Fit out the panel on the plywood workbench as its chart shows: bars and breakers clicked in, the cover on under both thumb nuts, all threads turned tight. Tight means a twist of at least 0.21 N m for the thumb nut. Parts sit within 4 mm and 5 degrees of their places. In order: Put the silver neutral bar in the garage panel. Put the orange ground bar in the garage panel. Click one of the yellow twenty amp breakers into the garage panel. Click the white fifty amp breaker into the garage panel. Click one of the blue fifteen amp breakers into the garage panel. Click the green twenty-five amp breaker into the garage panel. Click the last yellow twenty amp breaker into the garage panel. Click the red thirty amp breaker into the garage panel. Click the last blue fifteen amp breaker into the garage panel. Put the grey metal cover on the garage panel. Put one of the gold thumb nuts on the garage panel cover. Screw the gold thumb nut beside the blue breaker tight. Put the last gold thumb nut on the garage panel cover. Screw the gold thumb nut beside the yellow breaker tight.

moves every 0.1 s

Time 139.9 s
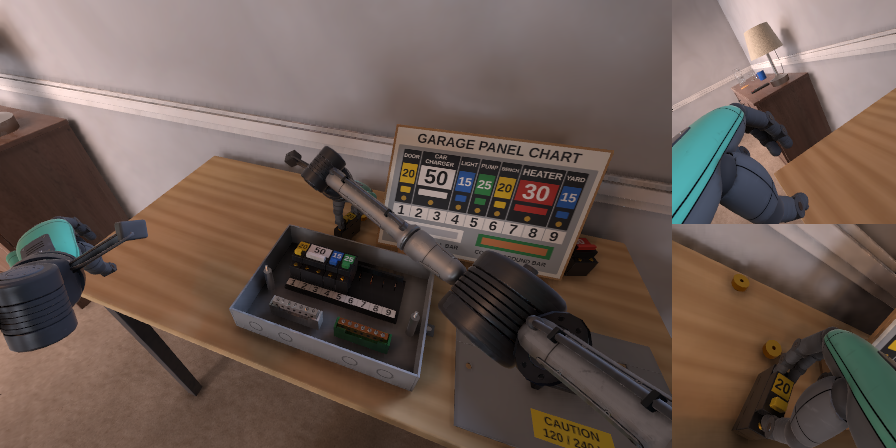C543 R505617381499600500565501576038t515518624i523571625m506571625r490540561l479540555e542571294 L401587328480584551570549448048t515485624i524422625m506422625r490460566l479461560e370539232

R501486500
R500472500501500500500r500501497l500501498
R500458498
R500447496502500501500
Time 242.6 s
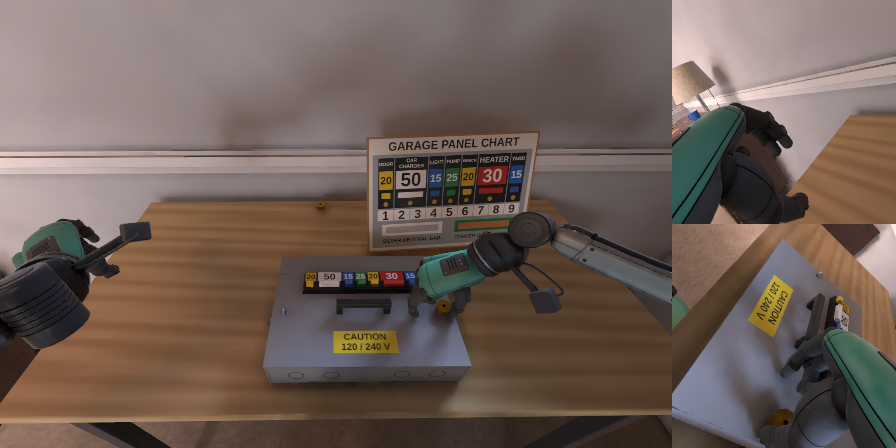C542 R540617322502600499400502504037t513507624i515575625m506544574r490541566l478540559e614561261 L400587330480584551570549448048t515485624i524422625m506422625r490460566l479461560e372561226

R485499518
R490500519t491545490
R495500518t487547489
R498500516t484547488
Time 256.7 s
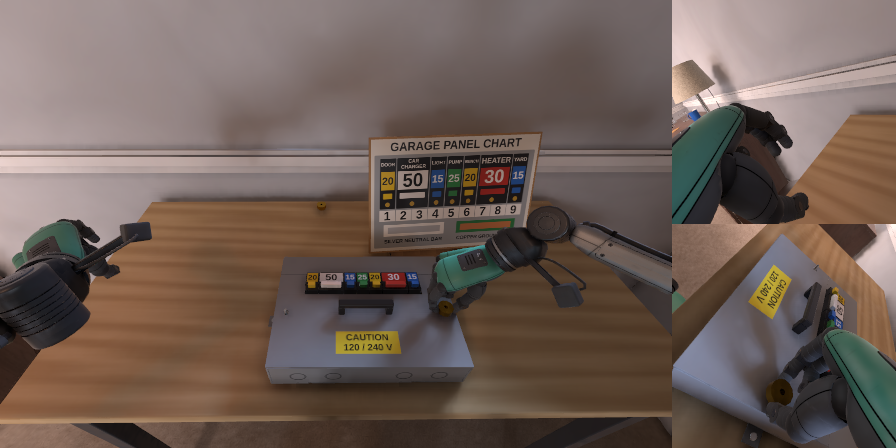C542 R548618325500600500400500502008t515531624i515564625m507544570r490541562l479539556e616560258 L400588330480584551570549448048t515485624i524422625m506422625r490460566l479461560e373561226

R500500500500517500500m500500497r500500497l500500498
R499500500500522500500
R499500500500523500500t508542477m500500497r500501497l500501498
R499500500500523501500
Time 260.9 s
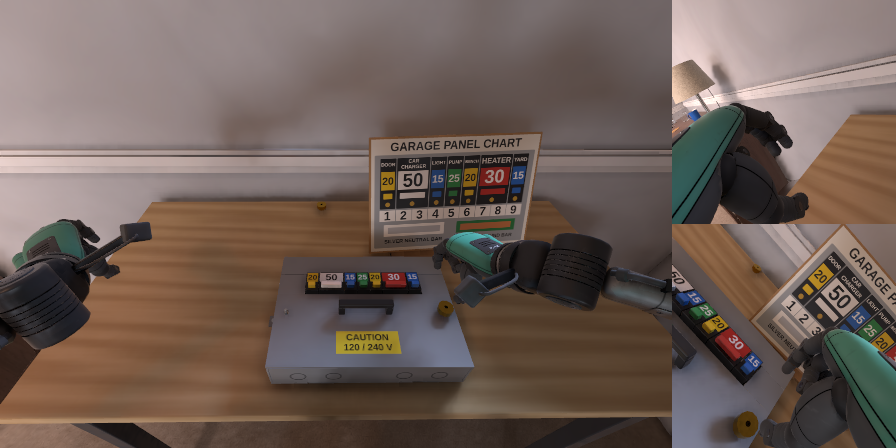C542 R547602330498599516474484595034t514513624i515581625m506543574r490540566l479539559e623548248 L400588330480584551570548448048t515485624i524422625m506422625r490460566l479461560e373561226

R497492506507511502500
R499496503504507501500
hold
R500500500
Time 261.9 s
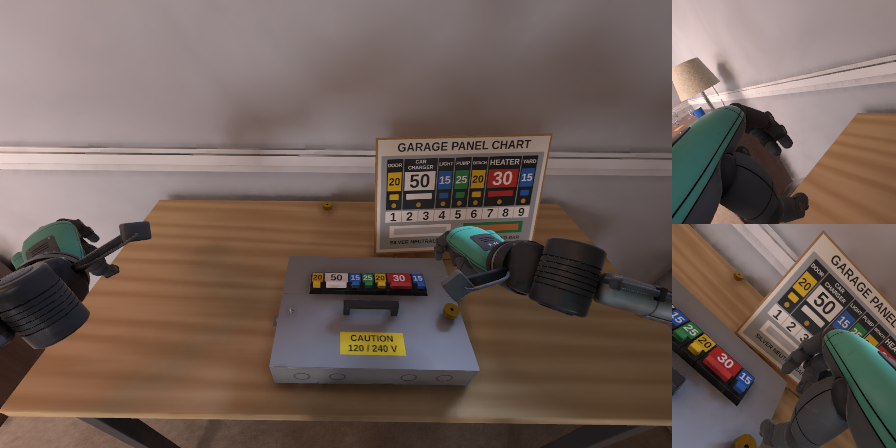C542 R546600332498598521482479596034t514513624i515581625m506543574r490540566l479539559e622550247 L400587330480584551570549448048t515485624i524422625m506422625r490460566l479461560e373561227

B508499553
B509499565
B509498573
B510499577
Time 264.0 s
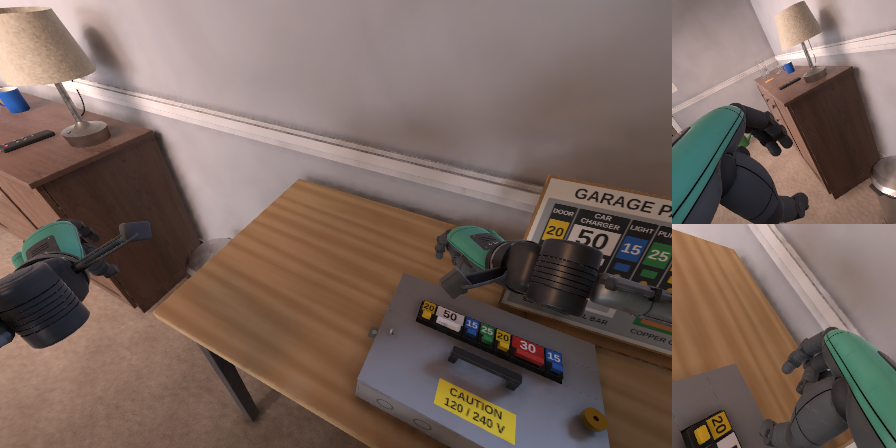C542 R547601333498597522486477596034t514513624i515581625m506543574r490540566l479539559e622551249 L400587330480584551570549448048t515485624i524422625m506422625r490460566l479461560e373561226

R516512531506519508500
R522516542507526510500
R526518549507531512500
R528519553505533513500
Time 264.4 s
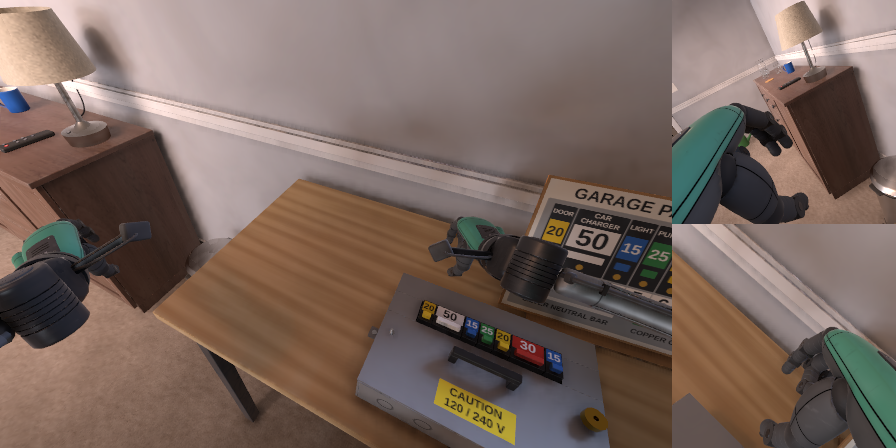C542 R555606349495595532521470593034t514513624i515581625m506543574r490540566l479539559e617562253 L400587330480584551570548448048t515485624i524422625m506422625r490460566l479461560e373561226

R528519554502533514500
R529518555499533513500e466530532
R529518555497533513500e462523538
R529518556495533514500
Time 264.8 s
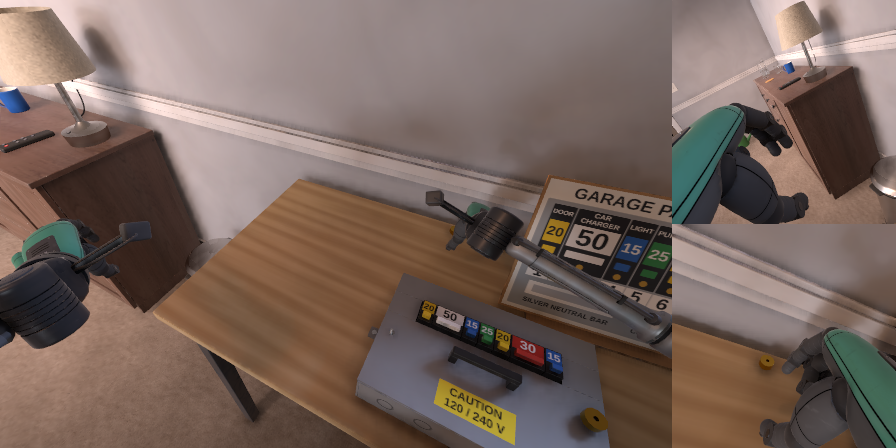C542 R567614370492594534564479574034t514513624i515581625m506543574r490540566l479539559e604575265 L400587330480584551570549448048t515485624i524422625m506422625r490460566l479461560e373561226

R528518555493531514500
R525517549492526512500
R520516539493520509500
R513515525496512505500
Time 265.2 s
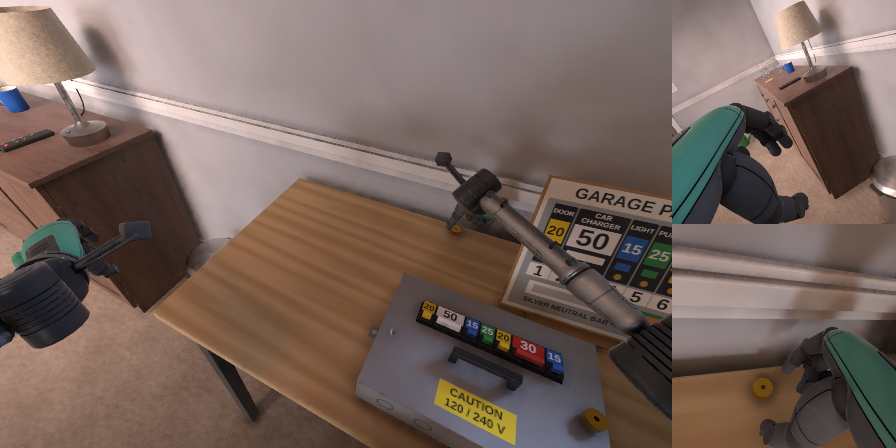C542 R576621389488595527589498546034t514513624i515581625m506543574r490540566l479539559e586576282 L400587330480584551570548448048t515485624i524422625m506422625r490460566l479461560e373560225

R507512513
R504507505500502499500
hold
R500501501500500500500
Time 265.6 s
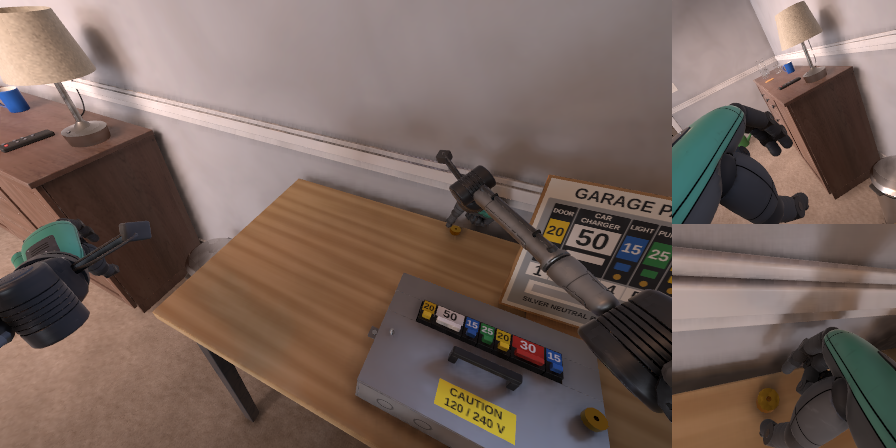C542 R578624393488596527591500542034t514513624i515581625m506543574r490540566l479539559e581575286 L400587330480584551570549448048t515485624i524422625m506422625r490460566l479461560e373560226

hold
R500501500
R501506501t501505500i500495500
R503517503
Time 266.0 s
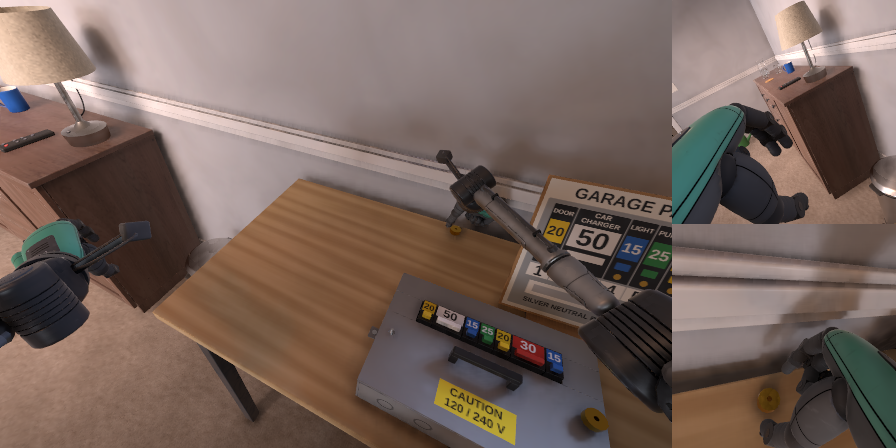C542 R578624393487596527591500542033t514514624i515580625m506543574r490540566l479539559e581575286 L400587330480584551570548448048t515485624i524422625m506422625r490460566l479461560e373560226

R502525504i500495500
R501526503t500504500i500496500
R500519501i500496500
R500510500t500503500i500496500
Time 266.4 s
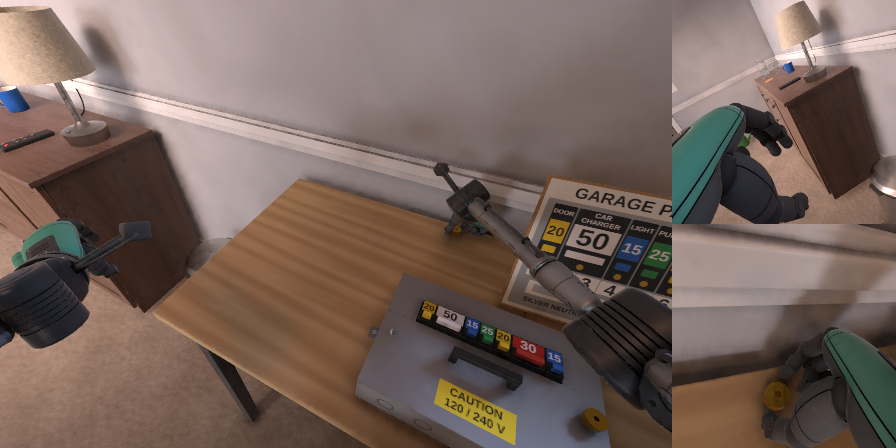C542 R579633394487596526591500542024t515519624i515574625m506543574r490540566l479539559e577576286 L400587330480584551570548448048t515485624i524422625m506422625r490460566l479461560e373560225

Rt500503500i500496500
Ri500496500
Rt500503500i500496500
Rt500503500i500496500
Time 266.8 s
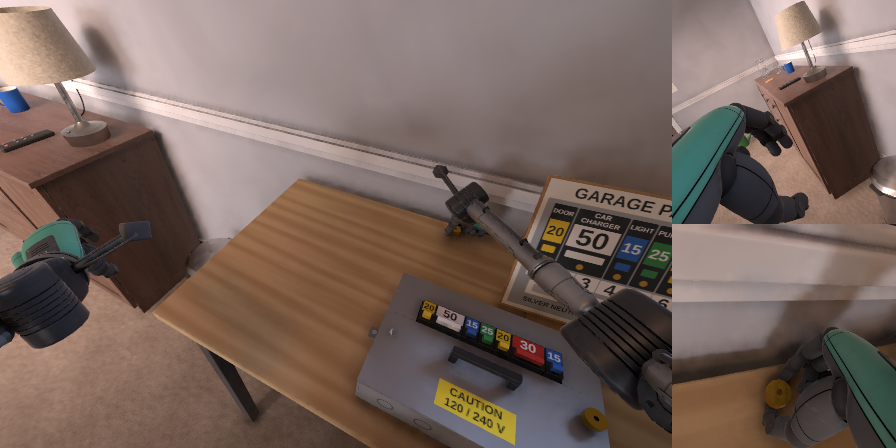C542 R579634394488596527591500542019t515522624i515569625m506543574r490540566l479539559e577576287 L400587330480584551570548448048t515485624i524422625m506422625r490460566l479461560e373560226

Rt500503500i500496500
Rt500503500i500496500
Rt500503500i500496500
Rt500500501i499500500
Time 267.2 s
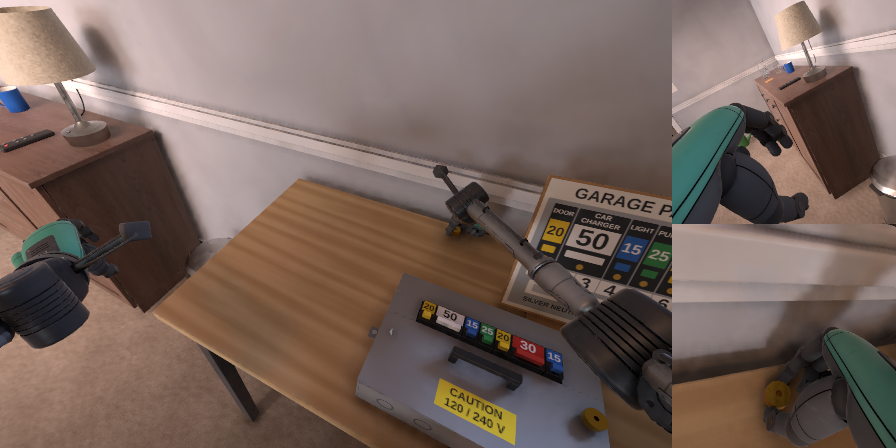C542 R579634394488596527591500542014t515525624i515565625m506543574r490540566l479539559e577576287 L400587330480584551570548448048t515485624i524422625m506422625r490460566l479461560e373560226

Rt500505499i501495498m500500499r500500499
Rt501511497i502488496m500500497r500500497l501500498
Rt501516495i502484495
Rm500500497r500500497l501500497
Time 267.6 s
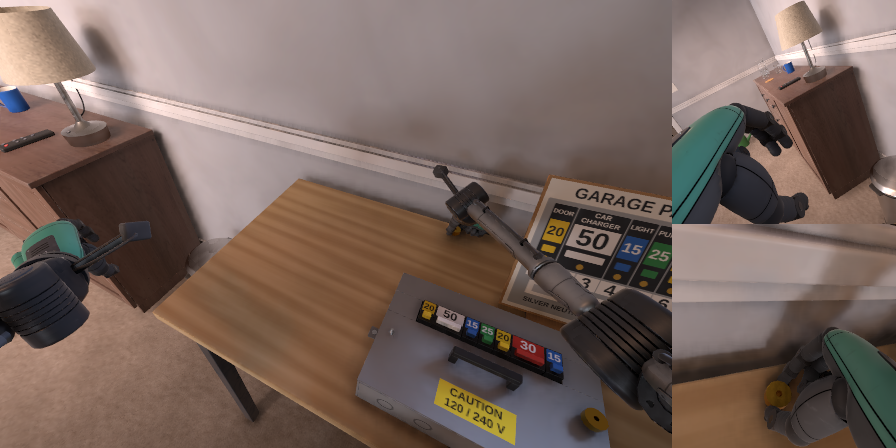C542 R579634394488596526591500542012t515526624i515563624m507543572r490540564l479539558e577576287 L400587330480584551570548448048t515485624i524422625m506422625r490460566l479461560e373560226

Rt501515496i502485496m500500497r500500497
Rt502515496m500500497r500500497l501500497
Rm500500497r500500497
R500498500m500500497r500500497l500500498
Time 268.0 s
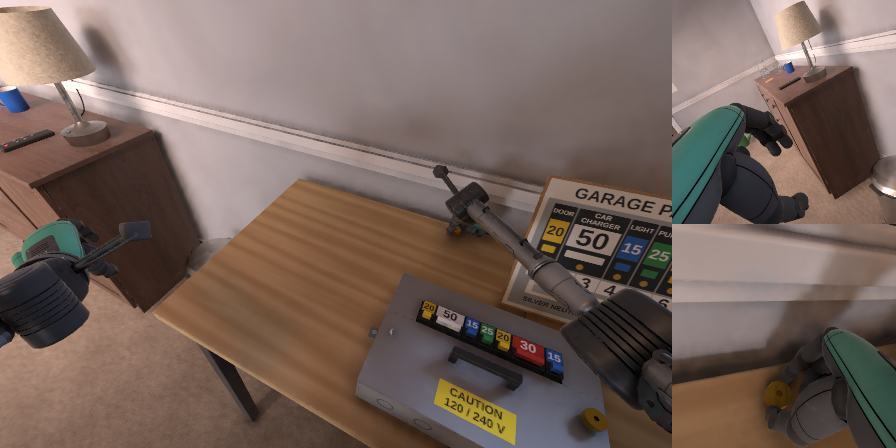C542 R579634394488596527591500542011t514527624i515563625m507544568r491540560l480539555e577576287 L400587330480584551570548448048t515485624i524422625m506422625r490460566l479461560e373560226

R499493499
R496487494502496499500m500500497r499501498l500501498
R489483484505489498500e531506478
R481483473508481497500e544508465
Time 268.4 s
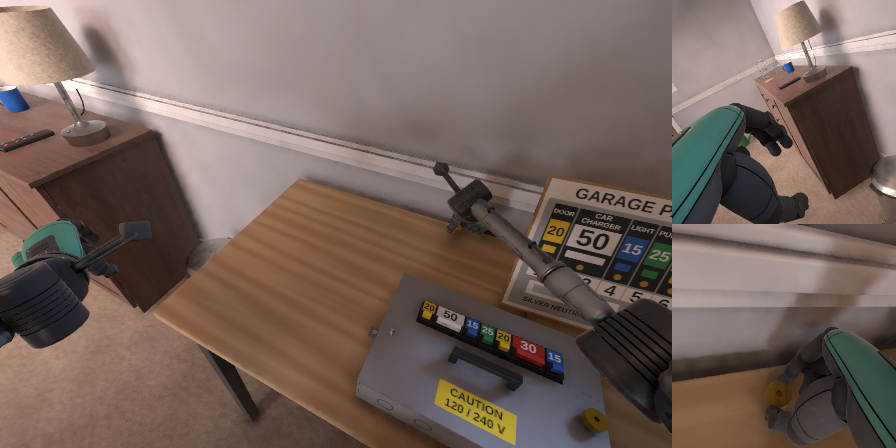C542 R577629391487595529588497548011t514527624i515563625m507544565r490540558l479540552e583578282 L400588330480584551570548448048t515485624i524422625m506422625r490460566l479461560e374560225

R474483464510473495500m500501498r500501499l500501499
R469485459511468494500
R467484457511465494500
R467484457509464494500t503515496r500501499l500501499
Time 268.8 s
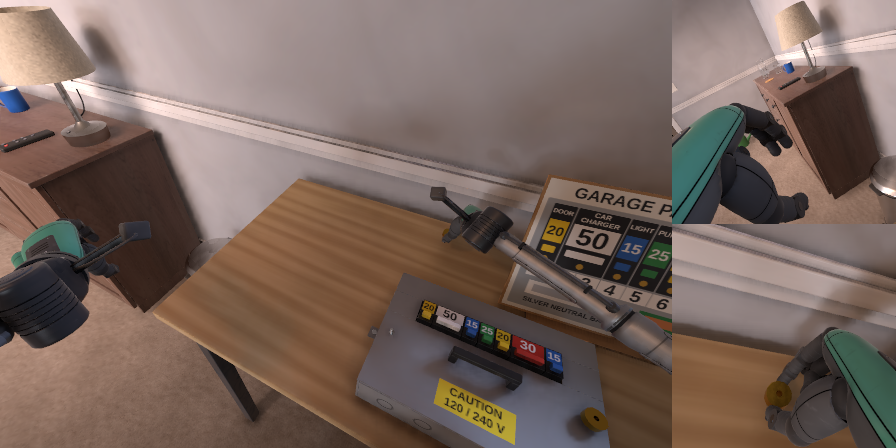C542 R566622377481591536562482577012t514527624i515563625m507545563r490541557l479541552e601578265 L400587330480584551570548448048t515485624i524422625m506422625r490460566l479461560e373560226

R467483458508464494500
R467483459507464494500e534466475
R468483459505464493500r499502499
R470484460503464493500
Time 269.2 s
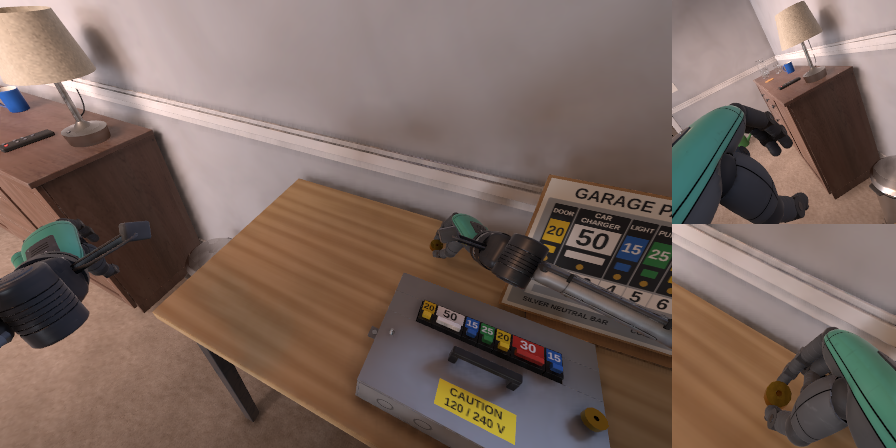C542 R554615362473590535523471593012t515527624i515563625m507545563r490542556l478542551e614567255 L400587330480584551570548448048t515485624i524422625m506422625r490460566l479461560e373560226

R471486460501463493500
R472489461498463494500
R473490463496464494500
R474491466493466494500
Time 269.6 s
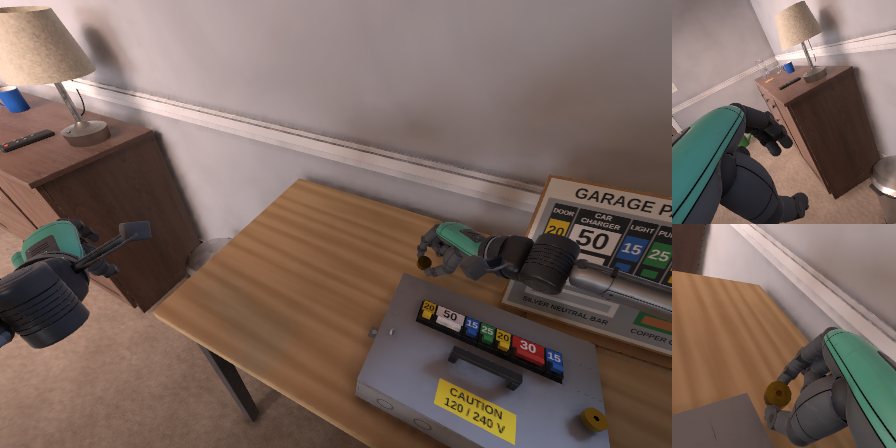C542 R541610344469593517468473591012t515527624i515563625m507545563r490543555l478542551e620553253 L400587330480584551570549448048t515485624i524422625m506422625r490460566l479461560e373560226

R476493468491466494500
R476494469489466494500
R476495470488466494500
R477495472488468495500
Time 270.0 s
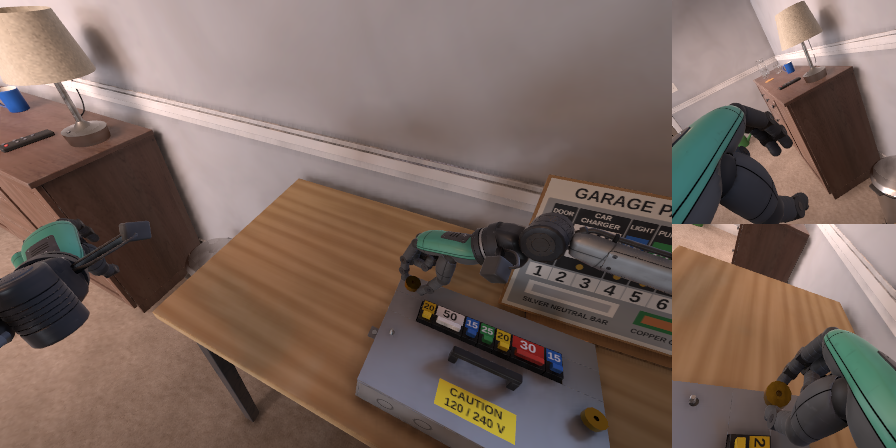C542 R532607330475596491429488569012t515527624i515563625m507545563r490543555l478542551e619552258 L400587330480584551570549448048t515485624i524422625m506422625r490460566l479461560e373560226

R479497474488472496500
R484501478490480497500
R489505484494489499500
R494506490498496500500
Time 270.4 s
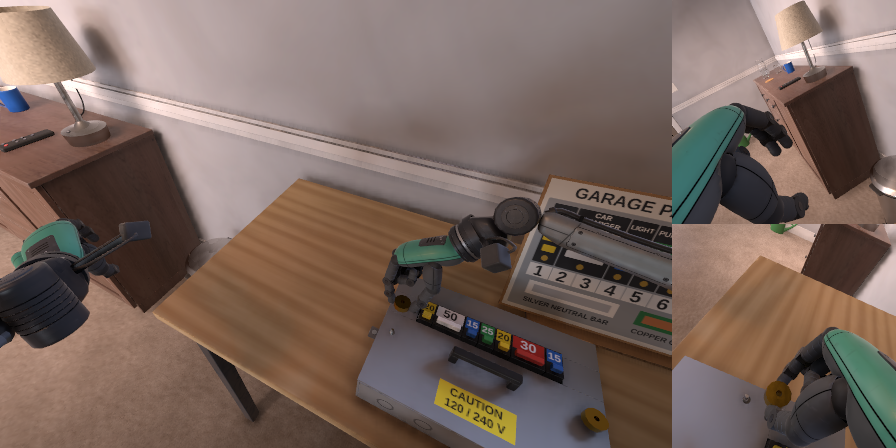C542 R526607320484595472411499546012t515527624i515563625m507545563r490543555l478542551e614556265 L400587330480584551570548448048t515485624i524422625m506422625r490460566l479461560e374560225

hold
R499502499
hold
hold
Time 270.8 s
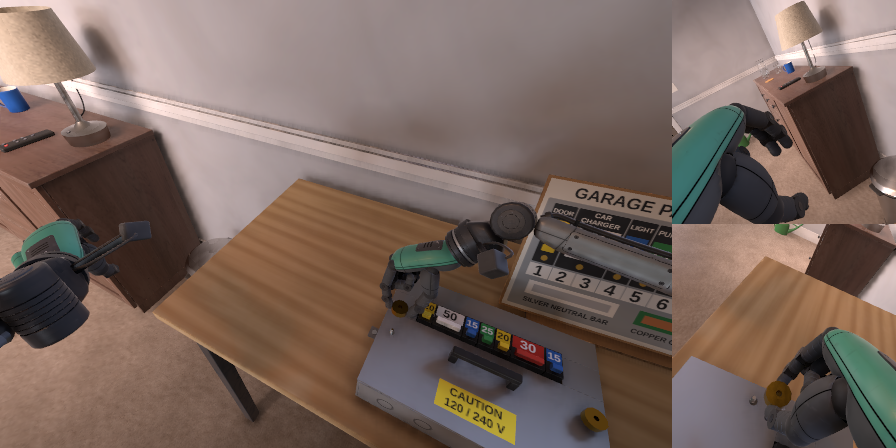C542 R525608319485595472411499546012t515527624i515563625m507545563r490543555l478542551e614557265 L400587330480584551570548448048t515485624i524422625m506422625r490460566l479461560e373560226

R499503498
R497505495
R496507491501500501500
R495507490
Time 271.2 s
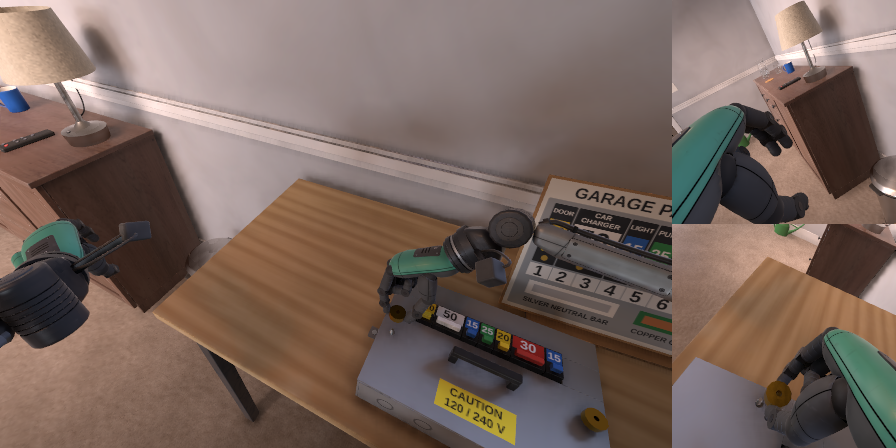C542 R524610317484595473411498546012t515527624i515563625m507545563r490543555l478542551e614557264 L400587330480584551570548448048t515485624i524422625m506422625r490460566l479461560e373560226

R496507491
R496506493501500500500
R498507496
R499508498
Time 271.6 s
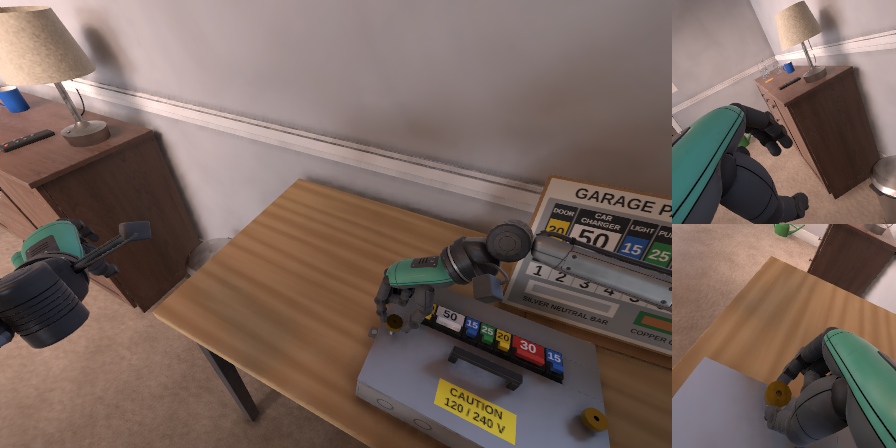C542 R522612315484595474411498546012t515527624i515563625m507545563r490543555l478542551e615557263 L400587330480584551570548448048t515485624i524422625m506422625r490460566l479461560e373560226

R499508500
R500507500
R500507500
R500507500
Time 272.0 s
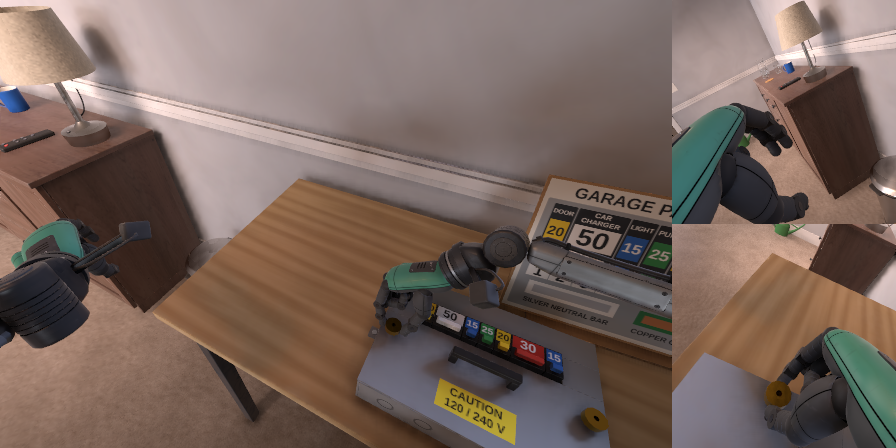C542 R522614315484595473411498546012t515527624i515563625m507545563r490543555l478542551e614558263 L400587330480584551570548448048t515485624i524422625m506422625r490460566l479461560e373560226

R500506500
R500506500
R500505500
R500504500
hold
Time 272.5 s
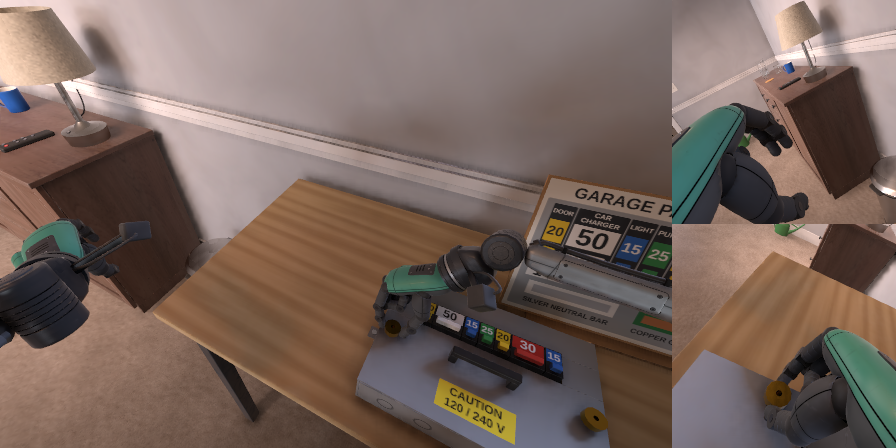C542 R522616315484595474411497546012t516527624i515563625m507545563r490543555l478542551e614559263 L400587330480584551570549448048t515485624i524422625m506422625r490460566l479461560e373560226

hold
R500502500t500508499i501493498
R500501500t499500500i500500501
R500501500502500499500t500499500i500501500
R500501499505500497500t500499500i500501500
R500501498509500494500t500498499i500502499
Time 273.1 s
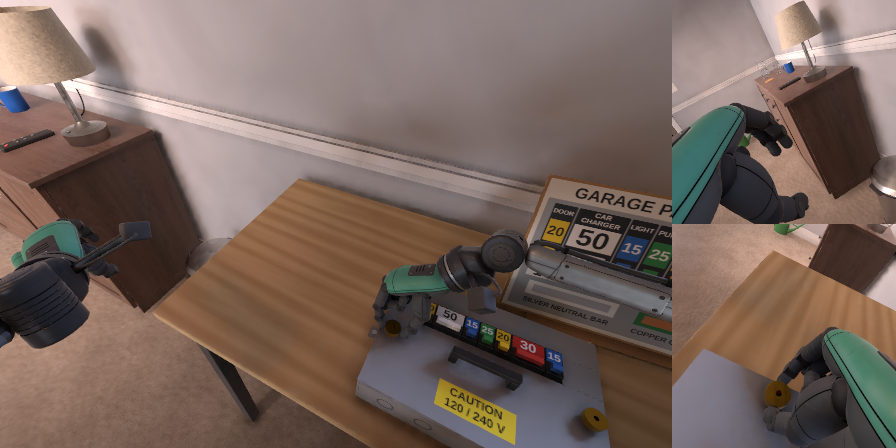C542 R522616315485596476411498546015t516525624i515565626m507545563r490543555l478542551e614559263 L400587330480584551570548448048t515485624i524422625m506422625r490460566l479461560e373560226

R500501497512501493500t500498500i500503500
R499501496513501492500t500493500i500511500m500499504r500498504l500499503
R499501496513500492500t500495501i500509500m500500506
R499500497510500493500m500500506r500498507l501498506
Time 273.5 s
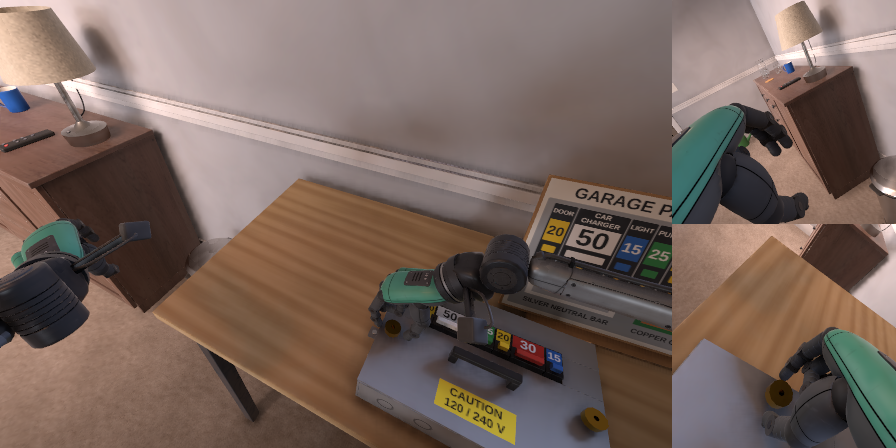C542 R522616314496600493411499546025t515519624i515574625m507544567r490542558l478541553e616557261 L400587330480584551570548448048t515485624i524422625m506422625r490460566l479461560e373560226

R500501498507500496500m499500506r500500504
R499501499504500498500m499499505r500500504l500500503
Rl500500502
Rm500500502r500500502
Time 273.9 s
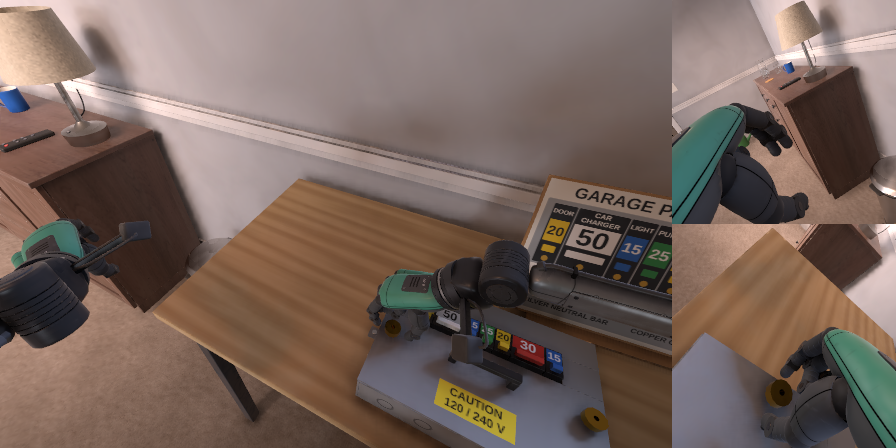C542 R522616314500600500411500546026t515518624i515576625m506543573r490541564l478540558e616557261 L400587330480584551570548448048t515485624i524422625m506422625r490460566l479461560e373560226

Rr500500502
Rl501500501
R500501501r500499501
R499501502
R496501503
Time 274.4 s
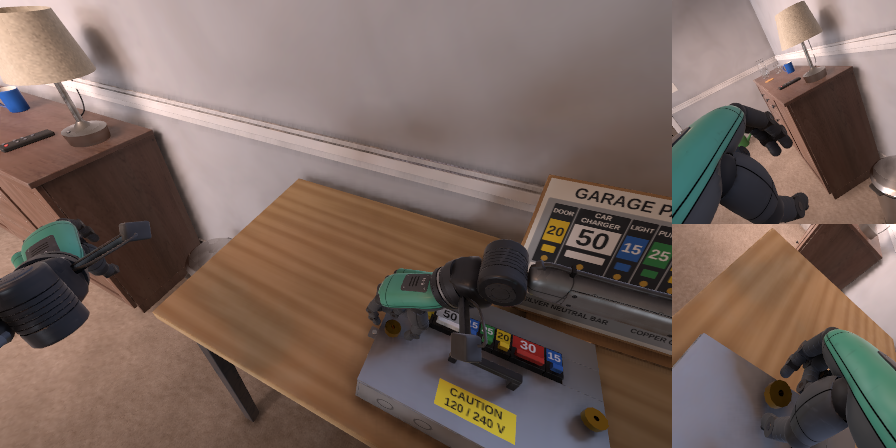C542 R522616314500600500411500546026t515518624i515576625m506543574r490540566l479539559e616557261 L400587330480584551570548448048t515485624i524422625m506422625r490460566l479461560e373560226

R493501504
R490501503e495501509
R487501499
R485500497
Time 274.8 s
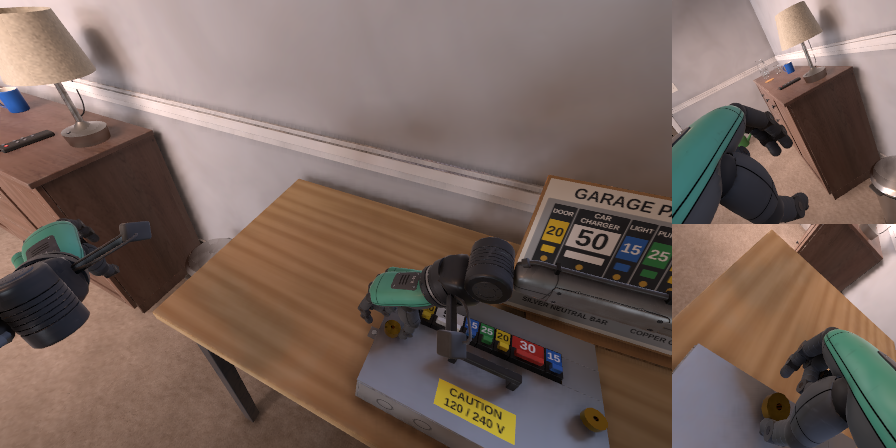C542 R518616315500600500411500546032t514513625i515576625m506543574r490540566l479539559e614559264 L400587330480584551570549448048t515485624i524422625m506422625r490460566l479461560e373561226

R484501498
R485501502t502509499
R487501507t501513499
R491500512t498515499
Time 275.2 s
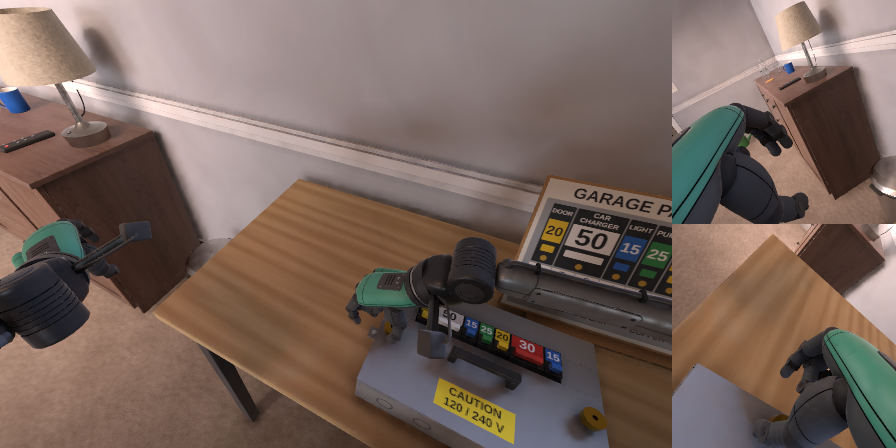C542 R513616316500600499411500546031t521513625i515576625m506543574r490540566l479539559e611562268 L400587330480584551570549448048t515485624i524422625m506422625r490460566l479461560e373561226

R496500516t495515499
R503501516t492512498
R508501515t489507499
R512502510t491500500
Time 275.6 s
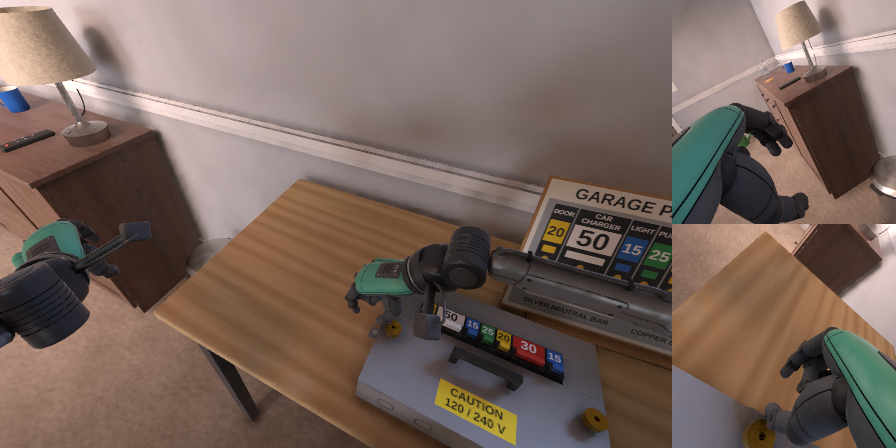C542 R514616321500600500411500546017t514528623i515576625m506543574r490540566l479539559e609562269 L401588330480584551570548448048t515485624i524422625m506422625r490460566l479461560e374561225

R514502504t494495500
R513501498t501493501
R511501493t504493501
R507501489t504494501
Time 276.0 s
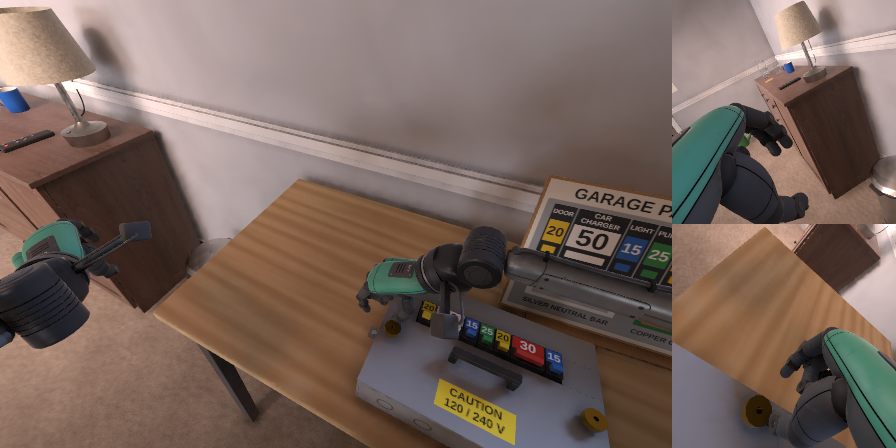C542 R519616320500600500411500546022t512523624i515576625m506543574r490540566l479539559e612560266 L400588330480584551570548448048t515485624i524422625m506422625r490460566l479461560e373561226

R502502486t504494501
R497502485t506495501
R492501486t508497501
R488501489t509501501
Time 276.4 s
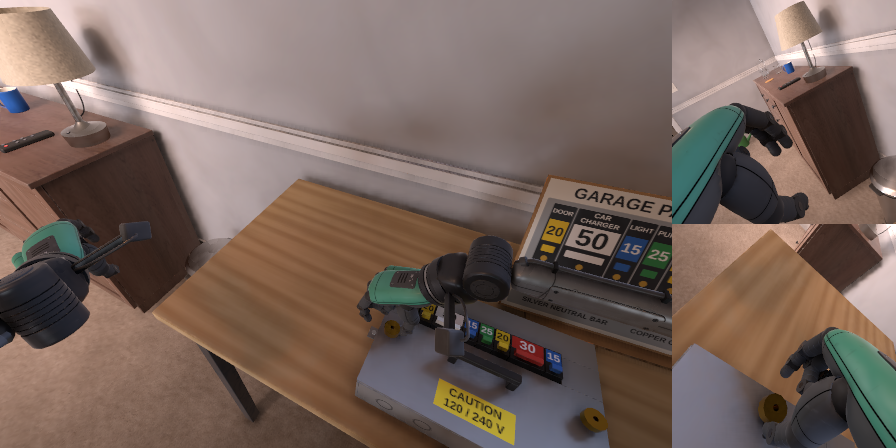C542 R518616315500600500411500546033t512511625i515576625m506543574r490540566l479539559e613559264 L400587330480584551570549448048t515485624i524422625m506422625r490460566l479461560e373561226

R485501494t509505500
R485501501t507508500
R487501507t503511499
R492501511t499511499
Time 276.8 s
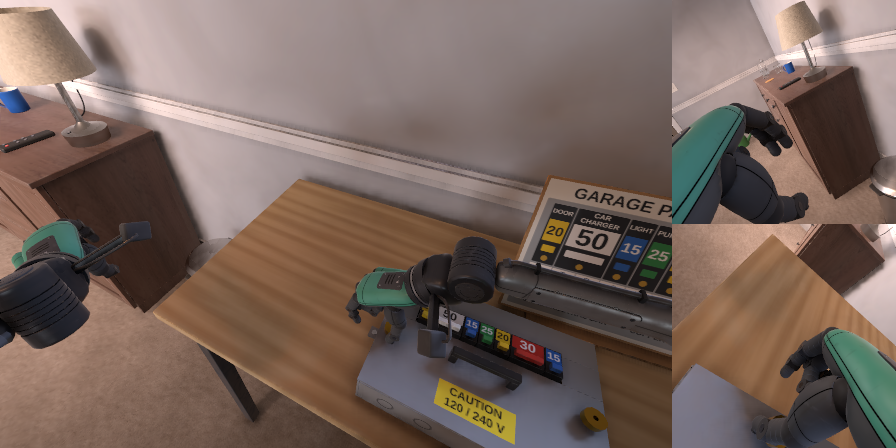C542 R513617316500600499411500546030t523514625i515576625m506543574r490540566l479539559e611562267 L400587330480584551570549448048t515485624i524422625m506422625r490460566l479461560e373561226

R496501514t496511499
R502501515t494508499
R508501515t491504500
R512502511t489499500
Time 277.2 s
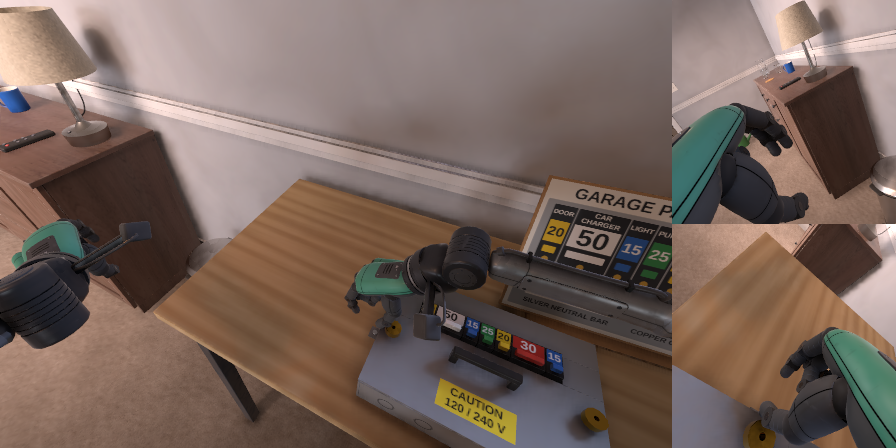C542 R514616321500600500411500546016t520528623i515576625m506543574r490540566l479539559e609562269 L401588330480584551570548448048t515485624i524422625m506422625r490460566l479461560e374561226

R515502505t490495501
R514503498t492492501
R512502492t496490501
R507502489t499491501
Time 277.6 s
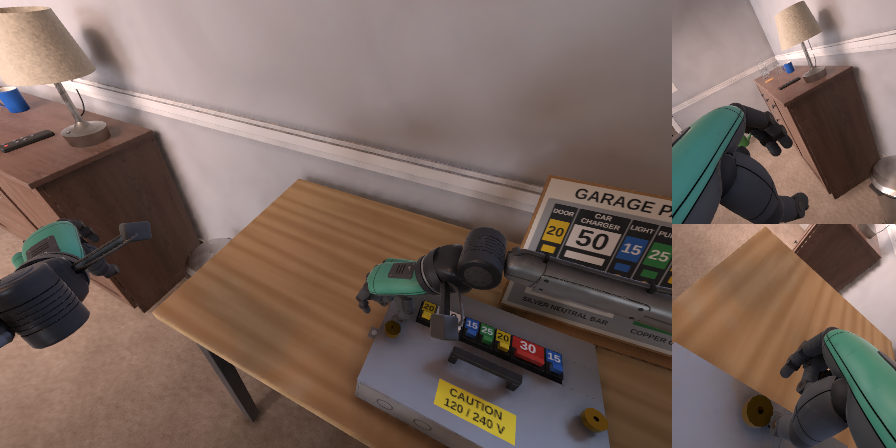C542 R519616320500600500411500546023t509522624i515576625m506543574r490540566l479539559e612560266 L400588330480584551570548448048t515485624i524422625m506422625r490460566l479461560e373561226

R502501487t502492501
R497501487t504495500
R493501488t505498500
R489501491t507501500
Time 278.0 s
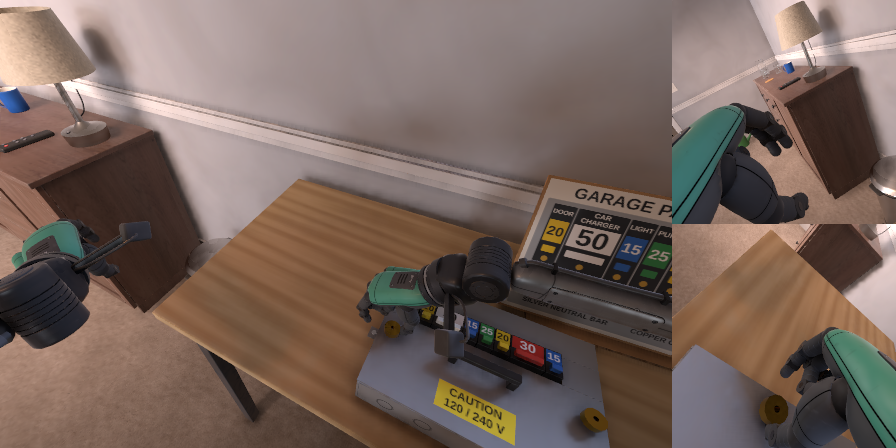C542 R518617315500600500411500546033t509511624i515576625m506543574r490540566l479539559e613560264 L400588330480584551570549448048t515485624i524422625m506422625r490460566l479461560e373561225

R486501495t508504500
R485501501t509508500
R487501507t506512500
R491501512t503515500
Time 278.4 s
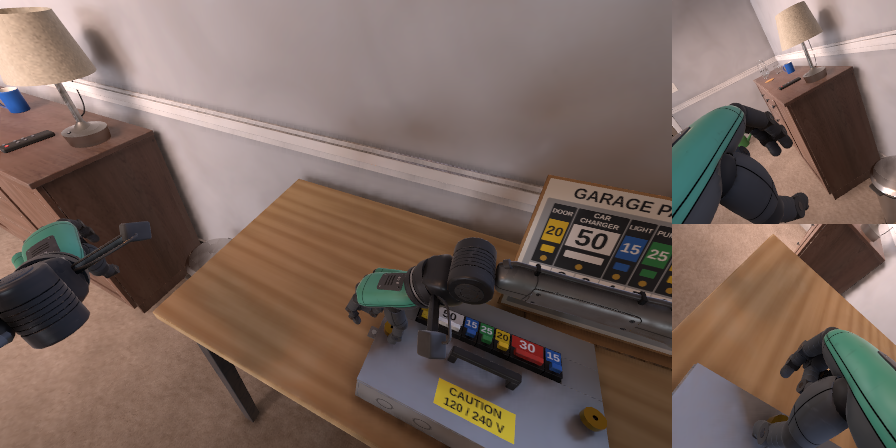C542 R513617316500600499411500546033t521512624i515576625m506543574r490540566l479539559e610562267 L400587330480584551570549448048t515485624i524422625m506422625r490460566l479461560e373561226

R496500515t498515500
R502501516t495511499
R508501515t492506499
R512502511t491501500
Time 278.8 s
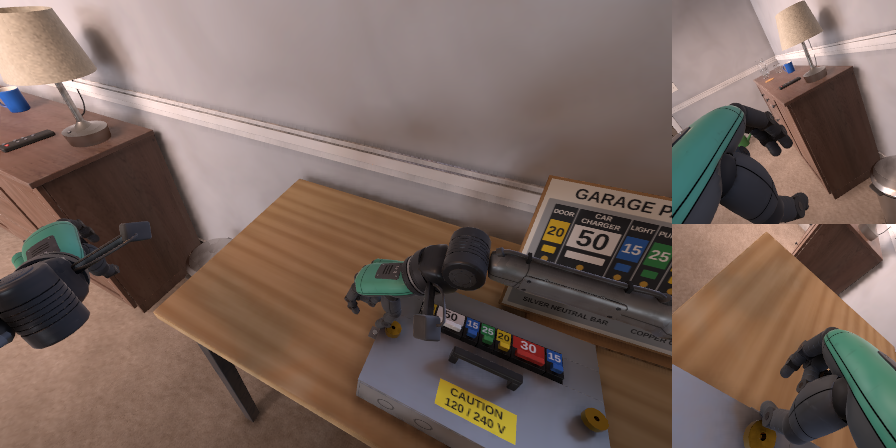C542 R514616320500600500411500546016t520529623i515576625m506543574r490540566l479539559e609563269 L401588330480584551570548448048t515485624i524422625m506422625r490460566l479461560e374561226

R515502505t491496501
R514502499t493492501
R512502493t495489501
R508502490t498488501
